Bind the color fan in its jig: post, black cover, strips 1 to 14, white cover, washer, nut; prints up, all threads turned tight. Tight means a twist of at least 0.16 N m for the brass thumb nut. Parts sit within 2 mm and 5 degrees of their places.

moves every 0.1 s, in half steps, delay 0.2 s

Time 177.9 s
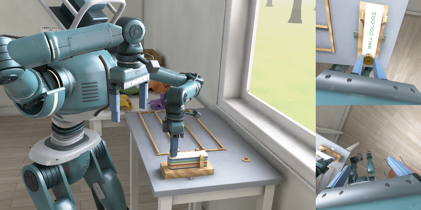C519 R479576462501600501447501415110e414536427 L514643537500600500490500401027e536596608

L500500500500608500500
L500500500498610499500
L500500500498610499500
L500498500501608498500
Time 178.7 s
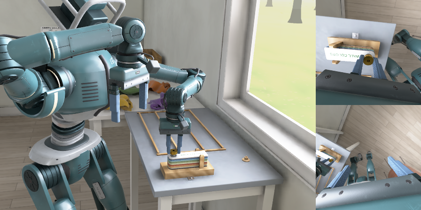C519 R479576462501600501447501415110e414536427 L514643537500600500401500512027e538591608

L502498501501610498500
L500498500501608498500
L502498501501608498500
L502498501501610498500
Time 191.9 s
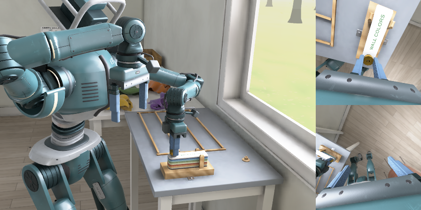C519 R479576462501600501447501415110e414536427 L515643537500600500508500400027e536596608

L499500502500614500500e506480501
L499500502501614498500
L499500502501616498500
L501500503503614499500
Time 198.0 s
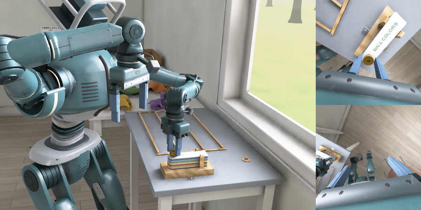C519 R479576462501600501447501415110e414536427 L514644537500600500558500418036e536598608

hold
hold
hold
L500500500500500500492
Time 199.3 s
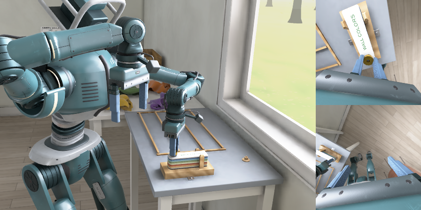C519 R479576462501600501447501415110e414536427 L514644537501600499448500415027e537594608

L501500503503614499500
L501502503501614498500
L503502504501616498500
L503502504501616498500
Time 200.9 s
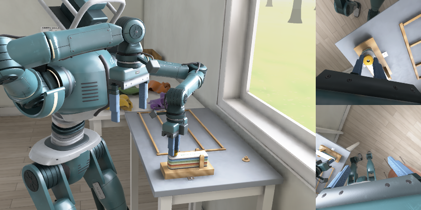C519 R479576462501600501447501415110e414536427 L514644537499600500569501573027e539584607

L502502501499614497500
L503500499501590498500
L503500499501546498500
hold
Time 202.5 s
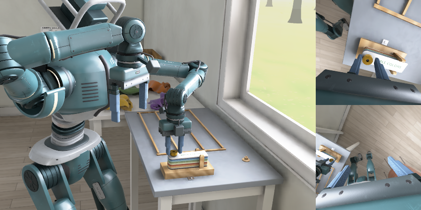C519 R479576462501600501447501415110e414536427 L514644537500600500587500550036e540583607

L500500500500386500500
L500500500500384500500
L500500500500386500500
L500500500500386500500e500504500
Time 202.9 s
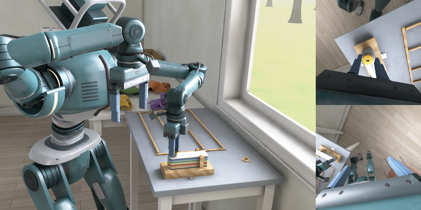C519 R479576462501600501447501415110e414536427 L514644537500600500521500598036e539586608

L500500500499386502500
L500500500499386502500
L500500500500386500500
L500500500500386500500
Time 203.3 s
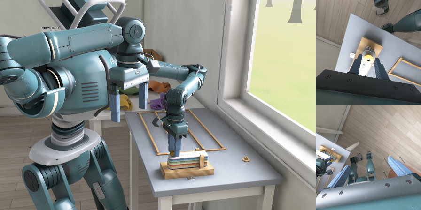C519 R479576462501600501447501415110e414536427 L514644537500600500442500581036e539588608

L500500500500386500500
L500500500500386500500
L500500500500384500500
L500500500499384502500e497508501
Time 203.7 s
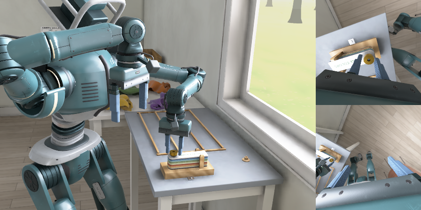C519 R479576462501600501447501415110e414536427 L514644537500600500401500511036e538591608

L500500500499386502500
L500500500500386500500
L500500500500386500500
L500500500500386500500
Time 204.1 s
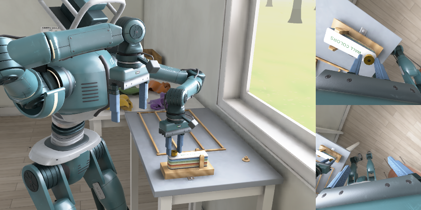C519 R479576462501600501447501415110e414536427 L514644537500600500426500433036e537593608

L500502500500386500500
L500500500500386500500
L500500500499386502500e496510500
L499500502501394503500
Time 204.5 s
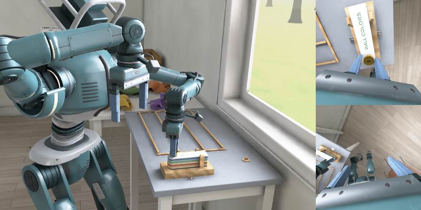C519 R479576462501600501447501415110e414536427 L514644537501600500500500400036e536597608

L500500500502432501500
L500500500500474500500
hold
L500500500500500500484
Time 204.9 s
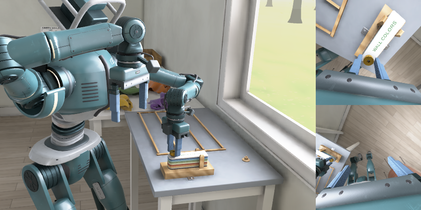C519 R479576462501600501447501415110e414536427 L514644537500600500557500418036e536598608

hold
hold
hold
L500500500500508500500
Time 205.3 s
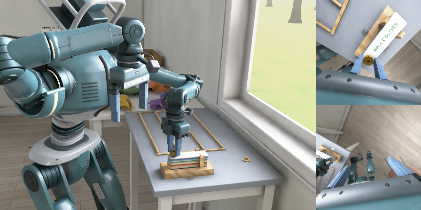C519 R479576462501600501447501415110e414536427 L514644537500600500558500418028e536598608

L500500500500544500492
L500500500500582500500
L500500500500600500500
L499500502500604500500
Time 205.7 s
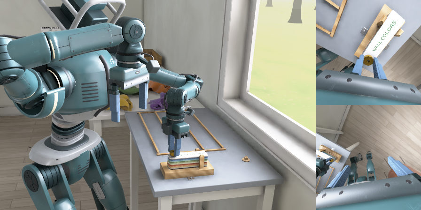C519 R479576462501600501447501415110e414536427 L515644537500600500539500408027e536597608

L499500502500604500500
L499500502501604498500e505482498
L499500502501604498500
L499500502500606500500
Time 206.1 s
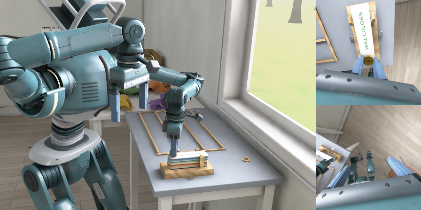C519 R479576462501600501447501415110e414536427 L515644537500600500466500406027e537595608

L501500503502606501500
L501500503503604499500
L501500503501604498500
L501502503501604498500
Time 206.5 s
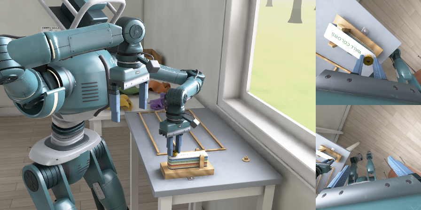C519 R479576462501600501447501415110e414536427 L514644536500600499410499457027e538592608

L501502503501604498500e505480498
L503502504501604498500
L503502504501606498500
L503502504502606497500
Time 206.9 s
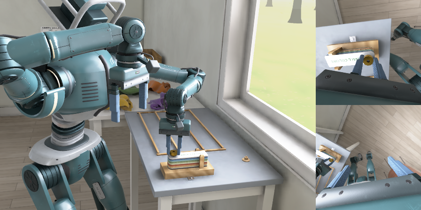C519 R479576462501600501447501415110e414536427 L514644537500600499405500531027e538589608

L503502502502606497500
L503502502501600498500
L502500501501564498500
L500500500501528498500
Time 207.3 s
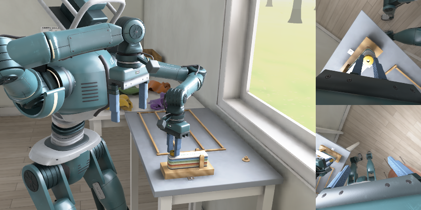C519 R479576462501600501447501415110e414536427 L514644537500600500451500587029e539587608

hold
hold
L500500500500500500515
hold
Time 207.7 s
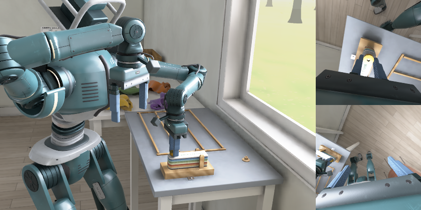C519 R479576462501600501447501415110e414536427 L514644537500600500470500595029e539587608

hold
hold
L500496500
L500478500
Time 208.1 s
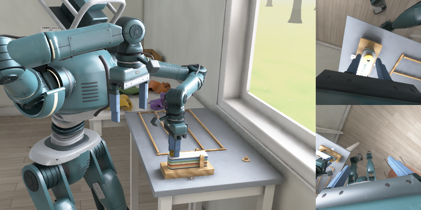C519 R479576462501600501447501415110e414536427 L514644537500600500469500595044e539587608

L499454502500500500516
L494424506
L488406514
L475402527
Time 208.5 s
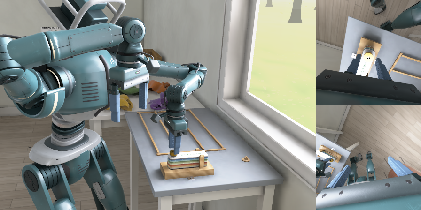C519 R479576462501600501447501415110e414536427 L514637537500600500470500595049e540583608

L464414539e499454518
L465436538e499458522
L474458529e498474515
L487478515
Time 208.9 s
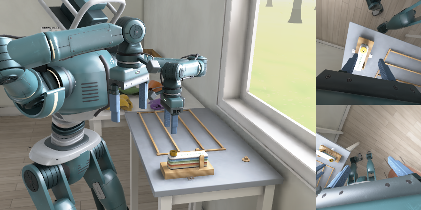C519 R479577462501600501447501415110e414536427 L508618543501600500470500595060e540573611

hold
hold
L500502500
hold
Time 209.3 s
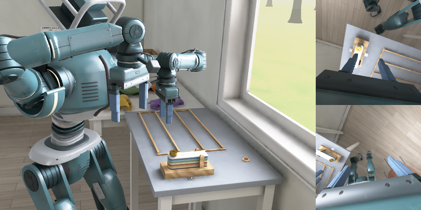C519 R479576462501600501447501415110e414536427 L506614546500600500470500595060e539572612

hold
hold
hold
hold
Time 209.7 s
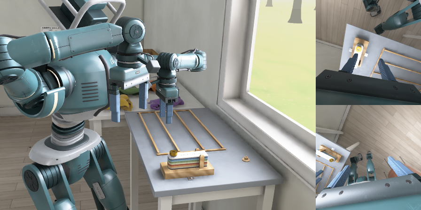C519 R479576462501600501447501415110e414536427 L506614546500600500470500595060e539572612

hold
hold
hold
hold
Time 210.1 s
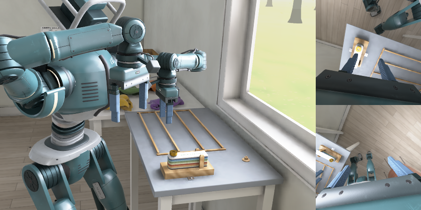C519 R479576462501600501447501415110e414536427 L506614546500600500470500595060e539572612

done
